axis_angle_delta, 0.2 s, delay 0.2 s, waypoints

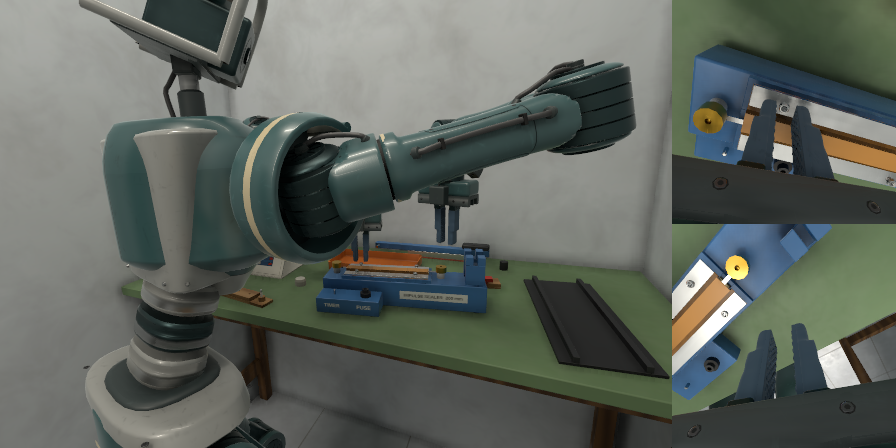R 429 -230 184, 0 0 -100, -8 -100 0, 15. L 426 -4 103, 0 0 -100, 49 -87 0, 15. Base. Camera -244 -515 391, 73 64 -23, 65 -76 -6

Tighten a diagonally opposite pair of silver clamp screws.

right position: 0.0 0.1 0.0; rotation: -0.91 -0.21 0.37 0.1
left position: 0.0 0.0 1.6; rotation: 0.00 0.00 1.00 19.4
base: 0.0 0.0 0.0
